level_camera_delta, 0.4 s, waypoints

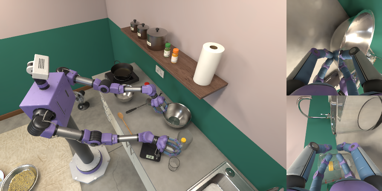R 278 1161 523, 93 17 -32, 11 70 71, 27, tips 0 -24 179, 23 1 179, 0 24 179, -23 0 179. L 197 1144 888, 51 82 -26, 84 -41 37, 11, tips 0 16 173, 15 -3 173, 2 -15 173, -13 3 172. Camera 1248, 0 72 69, 100 0 0

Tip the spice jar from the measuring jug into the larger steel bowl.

R500500500500500500492t500505500i491499500m501498500r507500500 L501499500499500499489t500494497i488503493m498512493r509497494
